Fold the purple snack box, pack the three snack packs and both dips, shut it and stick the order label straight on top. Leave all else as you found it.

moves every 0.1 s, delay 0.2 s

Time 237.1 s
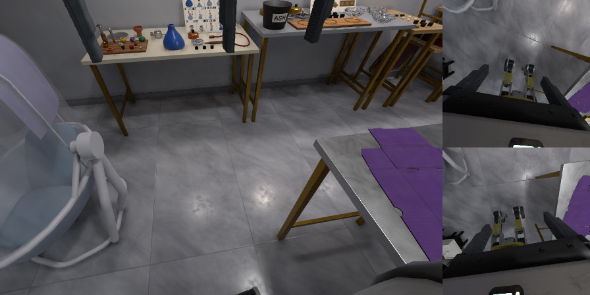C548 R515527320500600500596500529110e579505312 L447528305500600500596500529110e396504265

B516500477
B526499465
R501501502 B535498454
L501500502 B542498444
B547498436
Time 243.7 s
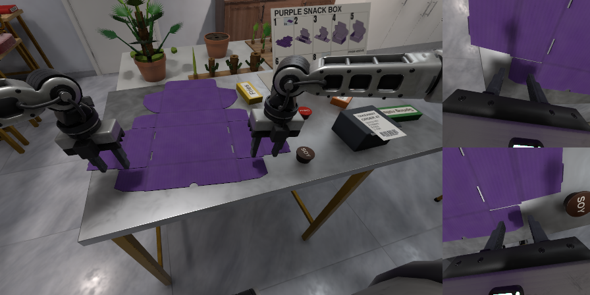C548 R526602337491600499599509512048e596534308 L432602325508600501599492513046e389536265

R500500500
hold
hold
R498513497 L500514498
R496525495 L500526496
R496525496 L499525496
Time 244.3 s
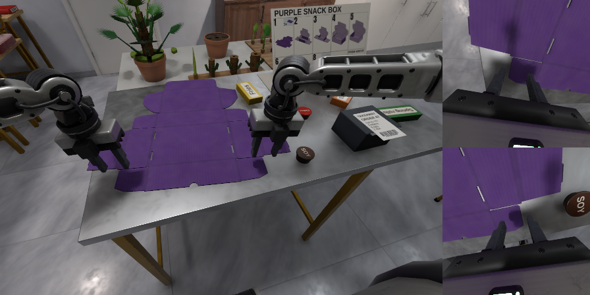C548 R526602337491600499599509512045e596534309 L432602325509600501599491512045e389536265

R498516499 L500515499
R500507500 L500508500
L500503500
R500501500
hold
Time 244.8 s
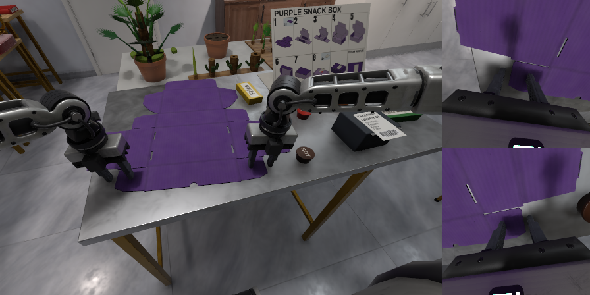C547 R525611336491600499599509512045e594537310 L433611324509600501599491512045e389540265

hold
R500503500 L500503500
R500505500 L500505500
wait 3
R500504501500500500500 L503504501500500500500
R499503502500500499500 L507502502500500501500
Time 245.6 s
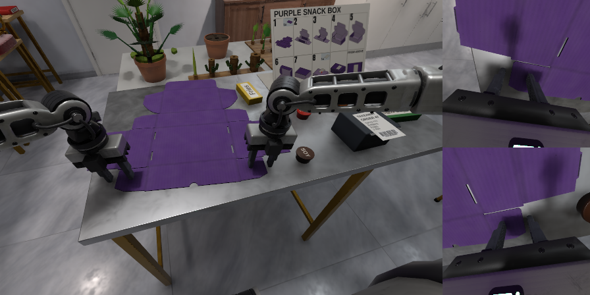C547 R525611336492600499599508512045e594538310 L432611325508600501599492512045e389540266

R496502501 L510502502
R493502501 L512502502
R489502500e492498505 L512502502
R488502499 L511501501
R490501498500498502500 L508501497500499498500
